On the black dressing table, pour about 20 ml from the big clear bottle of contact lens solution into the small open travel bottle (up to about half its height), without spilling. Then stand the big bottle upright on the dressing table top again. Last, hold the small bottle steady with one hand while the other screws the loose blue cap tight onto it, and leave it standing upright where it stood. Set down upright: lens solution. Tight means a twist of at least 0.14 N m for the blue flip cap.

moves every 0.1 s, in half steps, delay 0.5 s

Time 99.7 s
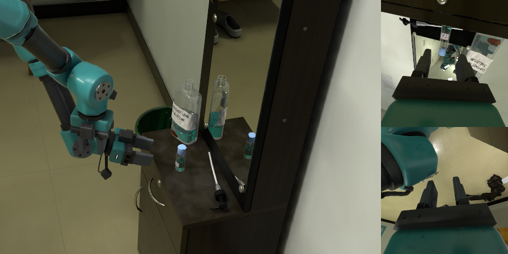C539 R461766555500600500598500483036 L498795584597524503497500600054

hold
hold
hold
hold
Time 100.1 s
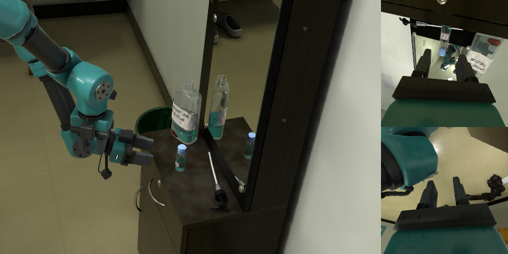C539 R461766555500600500598500483036 L498795584597524503497500600054

hold
hold
hold
hold
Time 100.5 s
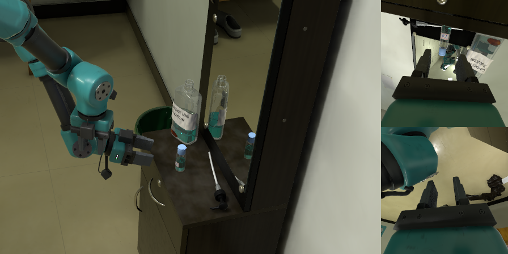C539 R461766555500600500598500483036 L498795584597524503497500600054

hold
hold
hold
hold
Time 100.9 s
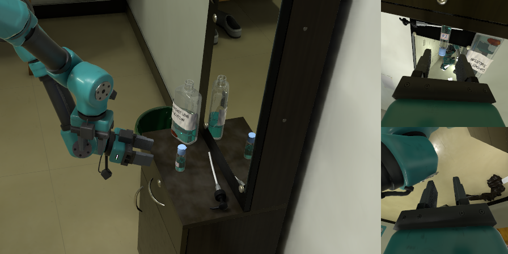C539 R461766555500600500598500483036 L498795584597524503497500600054

done
